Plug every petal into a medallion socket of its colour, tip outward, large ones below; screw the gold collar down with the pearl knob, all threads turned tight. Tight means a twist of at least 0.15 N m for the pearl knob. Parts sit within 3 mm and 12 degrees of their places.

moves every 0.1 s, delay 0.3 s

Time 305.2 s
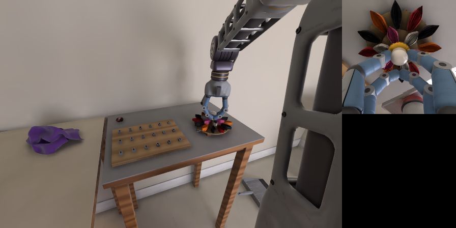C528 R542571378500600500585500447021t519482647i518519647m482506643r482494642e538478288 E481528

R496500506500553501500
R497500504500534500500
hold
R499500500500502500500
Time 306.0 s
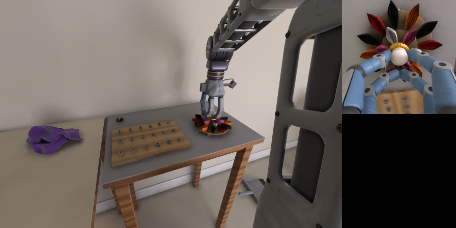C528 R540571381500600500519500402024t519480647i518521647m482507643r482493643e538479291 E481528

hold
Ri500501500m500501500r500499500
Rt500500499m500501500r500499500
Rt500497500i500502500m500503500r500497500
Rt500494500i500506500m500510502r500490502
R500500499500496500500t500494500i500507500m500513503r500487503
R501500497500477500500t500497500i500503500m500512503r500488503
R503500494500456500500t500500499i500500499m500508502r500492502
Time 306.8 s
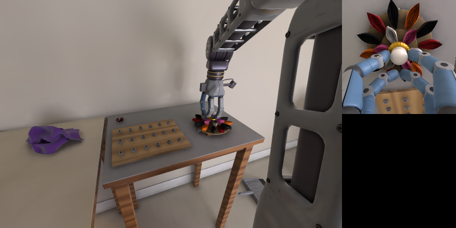C528 R540571381500600500519500402033t519476647i518525647m482513644r482487644e538479291 E481528

R504500493499446499500i500497500m500505501r500495501
R505500494500444499500t500501500
R507500496500443500500i500498500
R508499497500443500500
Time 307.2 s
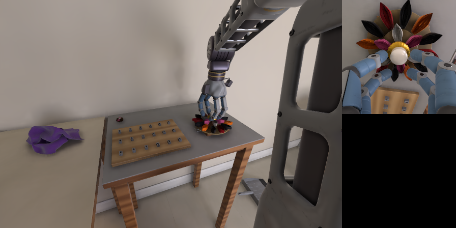C528 R541571379500600500566500425035t519475646i518526647m482523646r482478646e538479289 E481528

R508500498500444499500
R508500499500444499500
R508500502500444499500
R508500504500443499500
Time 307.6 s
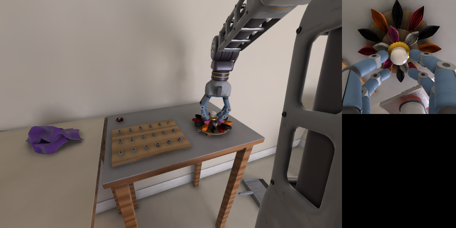C528 R545571377500600500600500509033t519475647i518524647m482524647r482476646e539478288 E481528

R507500505499443499500
R505500506499444499500
R504500507500444500500
R503500507500443500500
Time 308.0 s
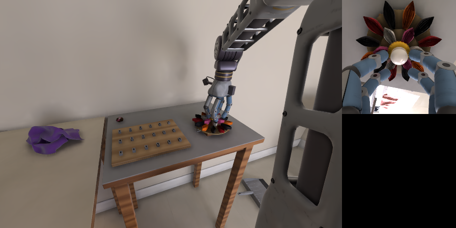C528 R547570379500600500568500573033t519475647i518524647m482524647r482476646e539479289 E481528

R501500507500443499500
R499500508500444499500
R497500508500444500500
R496501507499444500500
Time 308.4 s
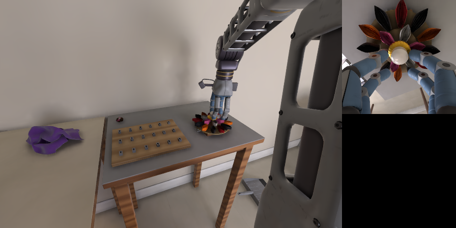C528 R549571382500600500491500600033t519475647i518524647m482524647r482476646e540479292 E481528

R494500506500443499500
R493500505500443499500
R493500503500444499500
R493500502500444500500
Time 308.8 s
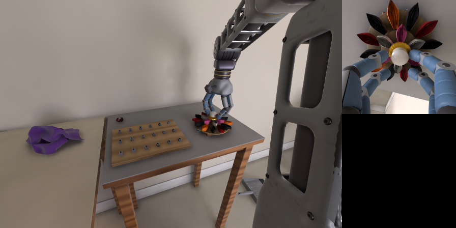C528 R547571385500600500421500561033t519475647i518524647m482524647r482476646e540480295 E481528

R492500500500444500500
R492500499500444499500
R492500497500443499500
R493500495500443500500
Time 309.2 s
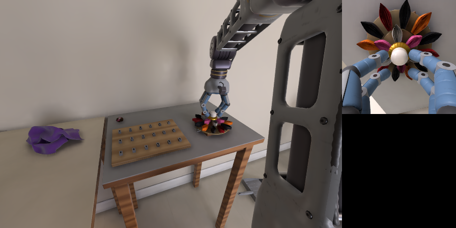C528 R544571386500600500402500482033t519475647i518524647m482524647r482476646e539480295 E481528

R495500494500444500500
R496499494500448499500
R497500496500467499500
R499500498500487500500
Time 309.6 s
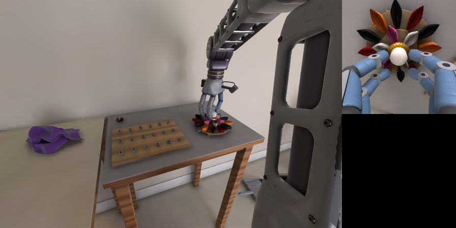C528 R541571384500600500455500410033t519475647i518524647m482524647r482476646e538480293 E481528

hold
R500500500
hold
hold
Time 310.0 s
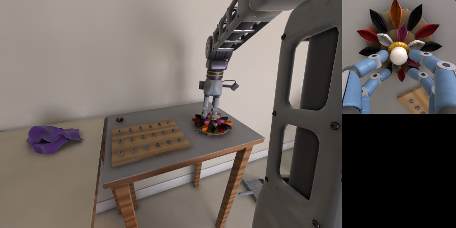C528 R540571383500600500475500403033t519475647i518524647m482524647r482476646e538480292 E481528

Rt500504500i500496500m500497500r500503500
Rt500508500i500493500m500495500r500506500
Rt500506500i500495500r500509500
Rt500506500i500495500m500495500r500504500
Rt500500499i500500499m500495500r500504500
R501500500500504500500m500495500r500503500
R502500503500523500500t500508497i500490496m500493497r500508497
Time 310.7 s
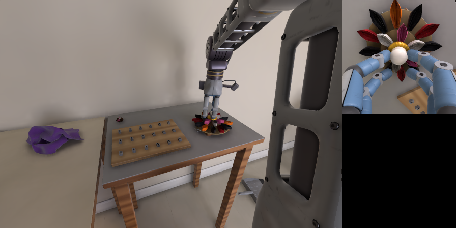C528 R540570383500600501474500403024t519480647i518520647m482520647r482482646e538480292 E481528

R503500506500544500500t500515495i500480493m500485493r500516493
R505500506500554501500t500520492i500473489m500479489r500522489
R506500505500556501500m500484492r500516492
R507500504500557501500r500512494
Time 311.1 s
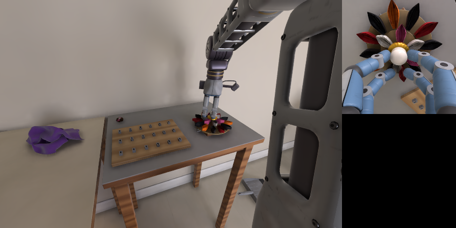C528 R541571384500600501453500412022t519481646i518520646m482513645r482488645e538480294 E481528

R508500502500557500500
R508500500500557500500m500488495
R508500499500556501500
R508500497500556501500
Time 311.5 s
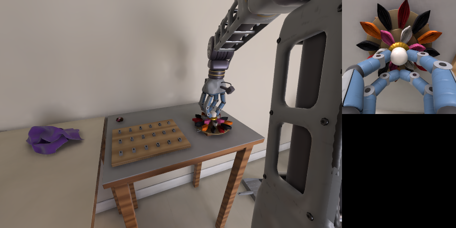C528 R544571386500600500401500485020t518482646i518519646m482506642r482495642e539480295 E481528

R507500495500557501500
R506500494500557500500
R505499493500556500500
R503499492500556501500
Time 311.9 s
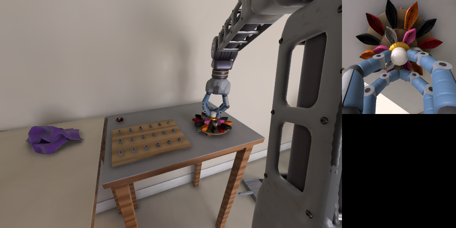C528 R547571385500600500422500563020t518483646i518519646m482506642r482495642e540480295 E481528

R502500492500556501500
R500500492500557501500
R498499492500557500500
R496499492500556500500
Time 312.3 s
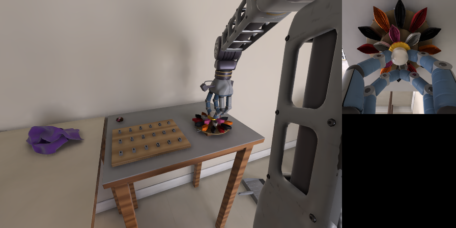C528 R549571382500600500484500599020t518483646i518519647m482506642r482495642e540480292 E481528

R495500493501556500500
R494500495501557501500
R493499496500557501500
R493499497500556501500
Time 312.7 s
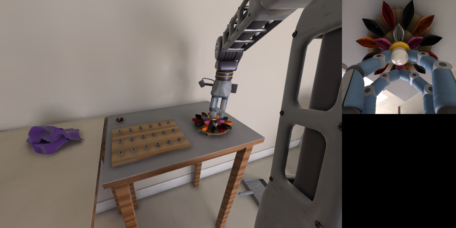C528 R547571379500600500562500578020t519483646i518519647m482506642r482495642e539479289 E481528

R492500499500556500500
R492499501500556500500
R492499502500557501500
R493500504501557501500
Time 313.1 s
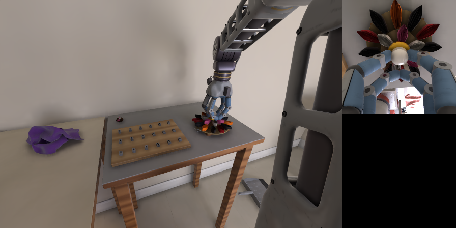C528 R544571377500600500600500506020t519483646i518519647m482506642r482495642e539478288 E481528

R494500505501557500500
R496499506500556500500
R497499506500553501500
R498499504500534501500
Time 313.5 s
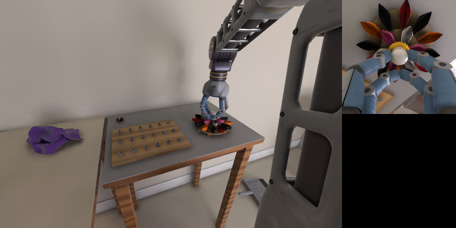C528 R541571379500600500564500423020t519483646i518519646m482506642r482495642e538479289 E481528

hold
hold
hold
Rt500509497i500486495m500494497r500506497
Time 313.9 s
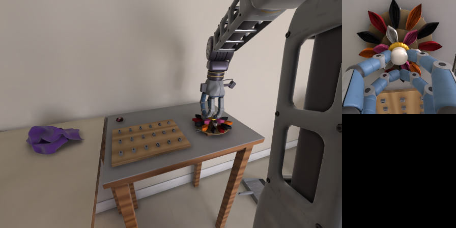C528 R540571381499600500519500402020t519482646i518518646m482506642r482495642e538479291 E481528

Rt500499500i500499500m500499500r500501500
Ri500501500m500501500r500499500
hold
Rt500500499i500501500m500501500r500499500
Rm500501500
Rt500496499i500505499m500505500r500495500
R500500500500496499500t500494500i500506499m500512502r500487502
R501500497500477499500i500504500m500513503r500486503
R503500494500455500500t500498501i500501500m500511503r500488503
